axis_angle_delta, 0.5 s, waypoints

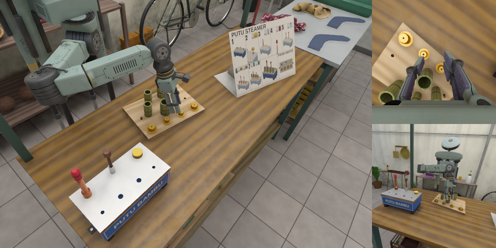R 677 88 106, 26 13 -96, 47 -88 1, 45. Base. Camera 1125 -448 781, -39 54 -75, 76 65 7

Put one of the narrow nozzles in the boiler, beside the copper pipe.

position: -0.6 3.4 -1.8; rotation: 0.71 0.19 0.67 0.5
base: 0.0 0.0 0.0
